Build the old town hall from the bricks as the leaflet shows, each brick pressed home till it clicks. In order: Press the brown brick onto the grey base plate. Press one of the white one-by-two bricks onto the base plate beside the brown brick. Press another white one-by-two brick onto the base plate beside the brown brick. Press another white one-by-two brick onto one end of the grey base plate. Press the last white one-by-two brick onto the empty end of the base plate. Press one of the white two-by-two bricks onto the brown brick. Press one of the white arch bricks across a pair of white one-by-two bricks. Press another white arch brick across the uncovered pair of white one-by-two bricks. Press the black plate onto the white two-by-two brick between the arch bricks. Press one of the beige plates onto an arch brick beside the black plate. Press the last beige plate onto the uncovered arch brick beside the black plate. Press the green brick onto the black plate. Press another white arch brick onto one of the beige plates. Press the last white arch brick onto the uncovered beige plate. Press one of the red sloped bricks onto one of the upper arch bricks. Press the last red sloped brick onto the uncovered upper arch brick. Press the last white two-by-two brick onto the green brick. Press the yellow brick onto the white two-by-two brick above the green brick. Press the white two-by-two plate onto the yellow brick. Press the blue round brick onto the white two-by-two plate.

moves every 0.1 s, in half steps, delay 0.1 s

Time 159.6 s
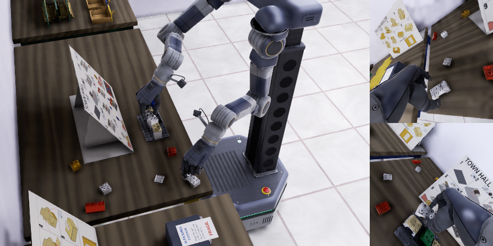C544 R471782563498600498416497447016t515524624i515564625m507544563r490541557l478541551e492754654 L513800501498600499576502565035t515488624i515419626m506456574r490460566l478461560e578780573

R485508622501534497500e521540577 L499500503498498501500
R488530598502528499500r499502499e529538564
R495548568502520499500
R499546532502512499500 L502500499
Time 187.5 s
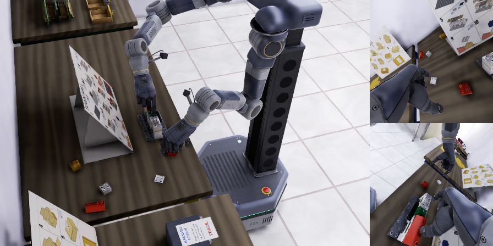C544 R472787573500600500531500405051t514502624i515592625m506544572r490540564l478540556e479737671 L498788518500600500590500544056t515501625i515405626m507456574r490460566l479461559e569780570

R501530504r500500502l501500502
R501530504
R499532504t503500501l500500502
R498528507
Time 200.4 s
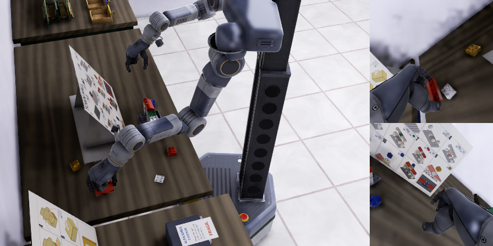C544 R454787639500600500405500470035t515512625i515581625m506544574r491540566l479539559e530750705 L439796488499600500588501548039t515492624i515419625m507456566r490459559l479460553e520777544

L555482599501444497500m500499498r500499498l500499499
L555482599501444497500
L556482601502444499500
L556484601502444499500m500499499r499499499l500499499
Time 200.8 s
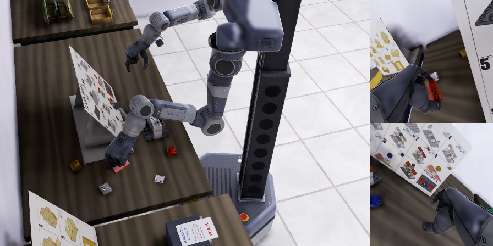C544 R454787639500600500405500470035t515512625i515581625m506544574r491540566l479539559e530750705 L450792510499600500561501579040t515492624i515419625m507455564r490458557l478459552e535780546

L556484601501444497500
L552484596501448497500
L538486569499462498500
L523492541499476498500e485496523
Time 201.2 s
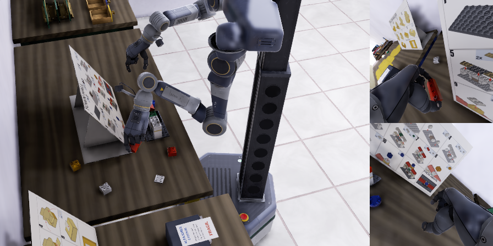C544 R454787639500600500405500470035t515512625i515581625m506544574r491540565l479539559e530750705 L461789531498600500526501597040t515492624i515419625m507455563r490458556l478458551e534780548

L514494527501484497500e491496535
L513494525502486499500e497492552
L516496526501486497500e505490562
L516498528501486497500e507488561
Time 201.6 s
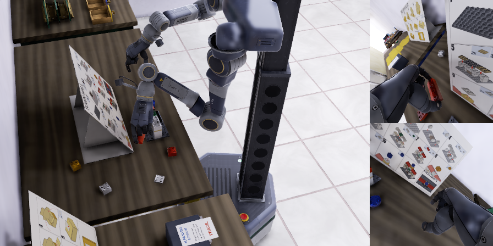C544 R454787639500600500405500470035t515512625i515581625m506544574r491540566l479539559e530750705 L464787537499600500513501599040t515492624i515419625m507455563r490458556l478458551e534778557

L518496526499486498500e507488555
L522492537500478500500e511478577
L536488564500464500500e521452618
L547490583502456499500e530434631
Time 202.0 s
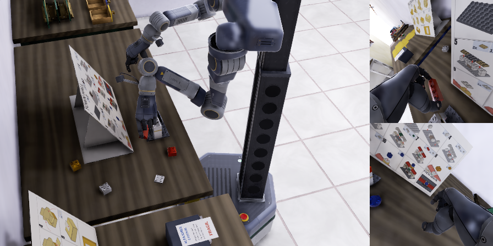C544 R454787639500600500405500470035t515512625i515581625m506544574r491540565l479539559e530750705 L469786545499600500497500600040t515492624i515419625m507455563r490458556l478458551e537772576

L546496581499458498500e532432607
L534506560499468498500e525446574
L519516529500482500500e516468539
L506518506e509488514
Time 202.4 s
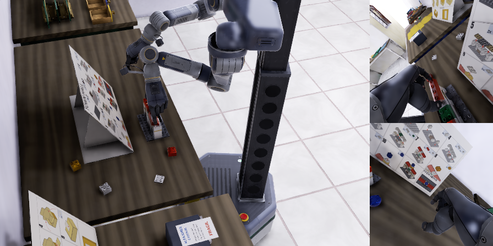C544 R454788640500600500405500470035t515512625i515581625m506544574r491540566l479539559e530750705 L477786561500600500470500596040t515492624i515419625m507455563r490458556l478458551e543761592

L502510499502498499500
hold
L502500499
hold
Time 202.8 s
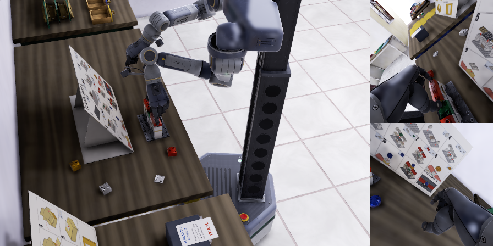C544 R454787639500600500405500470035t515512625i515581625m506544574r491540566l479539559e530750705 L477788561500600500469500595040t515492624i515419625m507455563r490458556l478458551e543761593

hold
hold
L501500496
hold
L501500496
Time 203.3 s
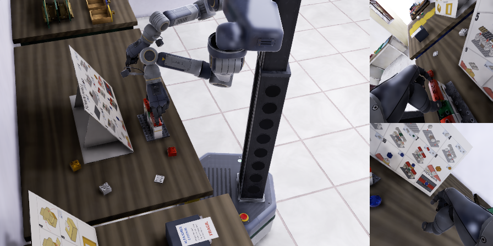C544 R454787639500600500405500470035t515512625i515581625m506544574r491540566l479539559e530750705 L477788561500600500469500595040t515492624i515419625m507455563r490458556l478458551e543761593

hold
hold
L501494497e501492508
L502488499e501486515
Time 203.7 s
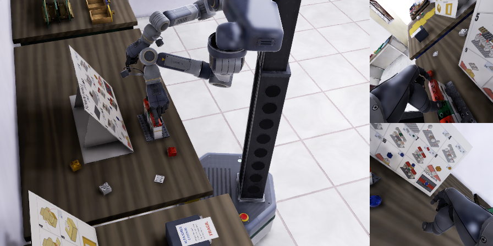C544 R454787639500600500405500470035t515512625i515581625m506544574r491540566l479539559e530750705 L477788561500600500469500595040t515492624i515419625m507455563r490458556l478458551e543760593

L504488499e502484516
L503490497e502486516
Le500492511
hold
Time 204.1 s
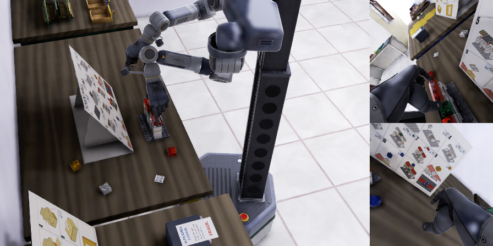C544 R454788639500600500405500470035t515512625i515581625m506544574r491540566l479539559e530750705 L477786561500600500469500595040t515492624i515419625m507455563r490458556l478458551e543757596

hold
hold
L499500498500500494500e489488510
L497502497502500487500e477478519
L495502498503500484500
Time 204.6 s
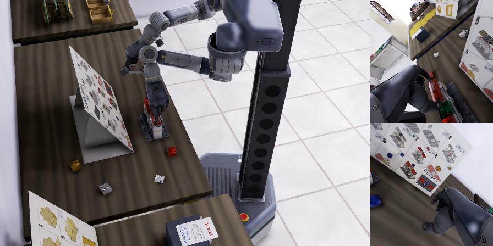C544 R454787639500600500405500470035t515512625i515581625m506544574r491540566l479539559e530750705 L477786561503600500469501595040t515492624i515419625m507455563r490458556l478458551e541755599

L495504498503502486500t500484499r500499500e473476520
L497504497504500492500
L501506497501500497500e494484513
L504506499e500486511
